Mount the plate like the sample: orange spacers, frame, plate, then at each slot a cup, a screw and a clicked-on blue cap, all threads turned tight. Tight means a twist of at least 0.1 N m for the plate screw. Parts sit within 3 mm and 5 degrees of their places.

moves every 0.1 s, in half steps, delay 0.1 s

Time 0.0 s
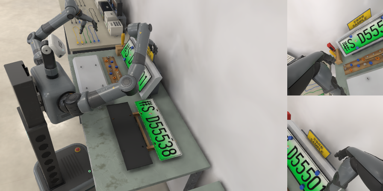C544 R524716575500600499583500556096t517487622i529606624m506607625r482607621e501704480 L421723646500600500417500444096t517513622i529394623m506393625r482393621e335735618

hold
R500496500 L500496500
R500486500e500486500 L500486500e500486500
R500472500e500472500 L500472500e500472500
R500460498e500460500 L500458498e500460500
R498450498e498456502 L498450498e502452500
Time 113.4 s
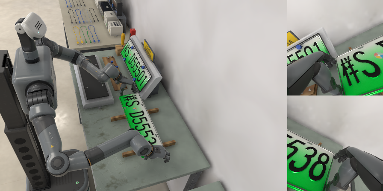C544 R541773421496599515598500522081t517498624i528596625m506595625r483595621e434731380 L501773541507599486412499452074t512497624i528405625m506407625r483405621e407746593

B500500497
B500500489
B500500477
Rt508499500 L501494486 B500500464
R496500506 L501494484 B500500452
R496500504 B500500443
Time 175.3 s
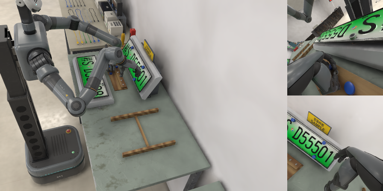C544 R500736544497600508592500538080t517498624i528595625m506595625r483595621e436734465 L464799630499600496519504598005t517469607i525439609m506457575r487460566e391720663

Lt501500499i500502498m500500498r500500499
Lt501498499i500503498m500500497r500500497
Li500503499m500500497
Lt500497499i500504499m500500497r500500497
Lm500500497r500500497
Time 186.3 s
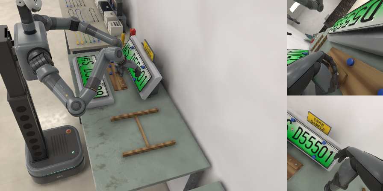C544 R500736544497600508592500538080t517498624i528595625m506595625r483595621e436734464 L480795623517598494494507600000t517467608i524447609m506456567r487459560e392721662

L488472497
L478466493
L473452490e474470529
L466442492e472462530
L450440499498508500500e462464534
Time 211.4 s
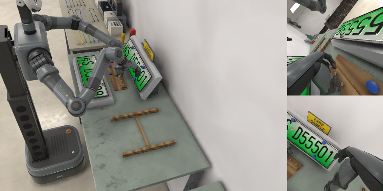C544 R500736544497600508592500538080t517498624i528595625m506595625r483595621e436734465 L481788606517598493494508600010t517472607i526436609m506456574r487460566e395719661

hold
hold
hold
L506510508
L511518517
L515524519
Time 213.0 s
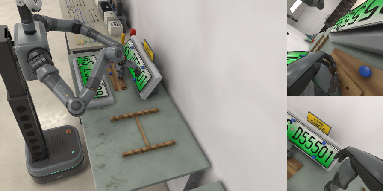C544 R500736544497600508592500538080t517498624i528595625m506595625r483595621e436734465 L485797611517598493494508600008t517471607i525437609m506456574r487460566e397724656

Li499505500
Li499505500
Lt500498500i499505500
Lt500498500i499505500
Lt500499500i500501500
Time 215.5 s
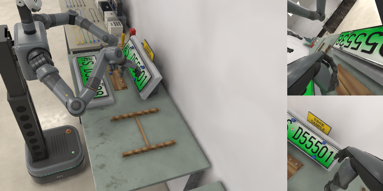C544 R500736544497600508592500538080t517498624i528595625m506595625r483595621e436734465 L471777603517598493499507600000t517462607i524451608m506456566r487458558e388712668

L481502483m500500502r500501502
L498502500r500501502
L502502502500500502500t501498500m500500502r500500502
hold
Lr500500501
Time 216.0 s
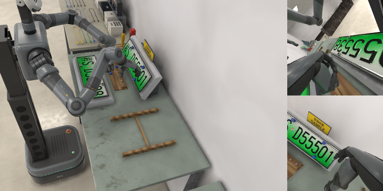C544 R500736544497600508592500538080t517498624i528595625m506595625r483595621e436734465 L465776597516598492505508600000t517462607i524450609m506456568r487459560e387712669

Lt500498499
L500500500498496500500t500499499i500500499m500500501
L500500502496490502500t500504500i501494500m500500503r500501503
L502500506494480502500t500509501i501488500m500500505r500501505
L502498506490470501500t500509500i501487500m500500505r500501505
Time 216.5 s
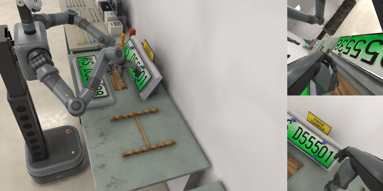C544 R500736544497600508592500538080t517498624i528595625m506595625r483595621e436734465 L465776597516598491500510600000t517464607i525447608m506456570r487459563e387712669

L502500506488466503500t500506500
L502500508488464503500
L502500506486464503500
L502500506486464503500e475490515
L502500508488464503500
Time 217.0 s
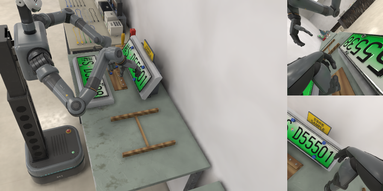C544 R500736544497600508592500538080t517498624i528595625m506595625r483595621e436734465 L466776599517597485468520592008t517471607i526436608m506456575r487460567e380712673

L502500508488464503500
L500500506488464503500
L500500506486464503500
L500498504486466503500
L500500504486466503500
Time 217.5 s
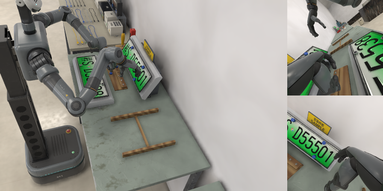C544 R500736544497600508592500538080t517498624i528595625m506595625r483595621e436734465 L467776601520596480438528573008t517471607i526436608m506456575r487460567e373710676

L502500504488464503500
L502500504488464503500
L504498504488464501500
L504500506488464501500
L502500506486462503500
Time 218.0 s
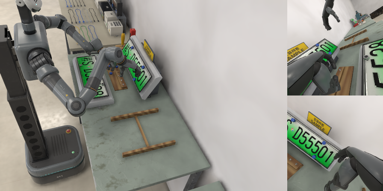C544 R500736544497600508592500538080t517498624i528595625m506595625r483595621e436734465 L467776602524594476417533546008t517471607i526436608m506456575r487460567e363727675

L502500506486462503500
L502498506488464501500
L504498506488464501500
L504500506488464503500
L502500504488464503500
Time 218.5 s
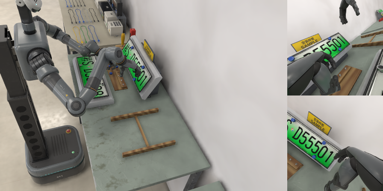C544 R500736544497600508592500538080t517498624i528595625m506595625r483595621e436734465 L468776605530591473407534510008t517471607i526436608m506456575r487460567e354745666

L502500504488464503500
L502500506488464503500e493540457
L504500504490464503500
L504500504490464503500
L502500504488466503500
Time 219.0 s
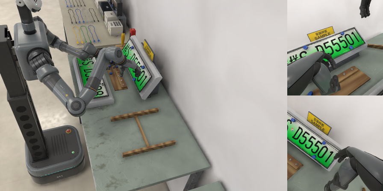C544 R500736544497600508592500538080t517498624i528595625m506595625r483595621e436734465 L469776606536590474408530474008t517471607i526436608m506456575r487460567e350758655

L502500504488466503500
L502498506488464503500
L504498506488464503500
L504500506488464503500e512520459
L502500504488464503500
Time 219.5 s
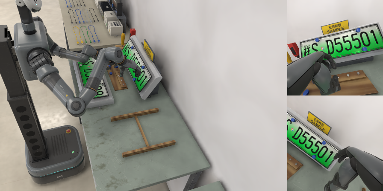C544 R500736544497600508592500538080t517498624i528595625m506595625r483595621e436734465 L469776608542588477421522442008t517471607i526436608m506456575r487460567e351766642

L502500504488464503500
L502500506488464503500
L504500504488464503500
L504500504488464503500e524506461
L504498504488464503500
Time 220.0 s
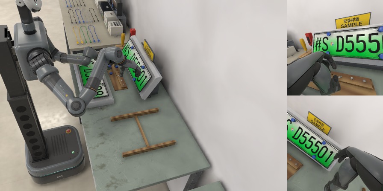C544 R500736544497600508592500538080t517498624i528595625m506595625r483595621e436734465 L470776609546587481443512419008t517471607i526436608m506456575r487460567e355770629

L502500506488466505500e533498484
L502502506488466505500e540490506
L502500506488464503500e543486515
L506512506488464503500e541484510
L512528507488464505500e534490494
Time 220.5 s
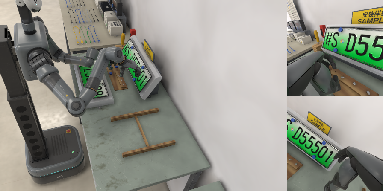C544 R500736544497600508592500538080t517498624i528595625m506595625r483595621e436734465 L471776611549586487476499403008t517471607i526436608m506456575r487460567e364769627

L516548507490472503500e524494493
L519566509494484502500e513494509
L517562509498494502500e507494510
L512542507e502498504
L506522502498500500500
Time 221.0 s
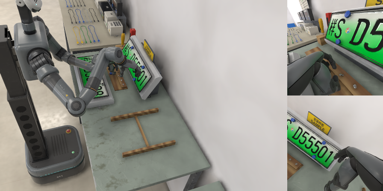C544 R500736544497600508592500538080t517498624i528595625m506595625r483595621e436734465 L475790613549587491494493400008t517471607i526436608m506456575r487460567e370767627

hold
hold
hold
hold
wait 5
L512508503
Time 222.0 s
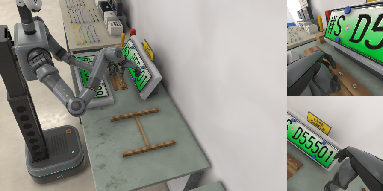C544 R500736544497600508592500538080t517498624i528595625m506595625r483595621e436734465 L475792613549587490494492400008t517471607i526436608m506456575r487460567e369767627

L522516505e519488509
L520518503500498500500e521486517
L512518503e513490515
L504516502
L500512500
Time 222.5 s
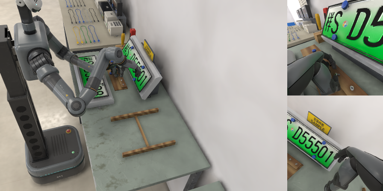C544 R500736544497600508592500538080t517498624i528595625m506595625r483595621e436734464 L480796614549587491495492400008t517471607i526436608m506456575r487460567e373765629

hold
hold
L500500500t500497500i500502500
Lt500495500i500504500
Li500504500
Li500504500
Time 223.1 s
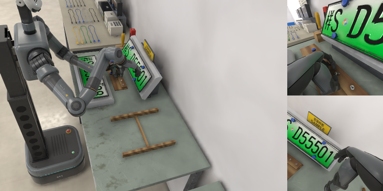C544 R500736544497600508592500538080t517498624i528595625m506595625r483595621e436734465 L479797614549587491495492400005t517469607i525437608m506456575r487460567e373765629

Li500504500
Lt500499500i500504500
Lt500498500i500504500
Lt500497500i500504500
Lt500496500i500504500
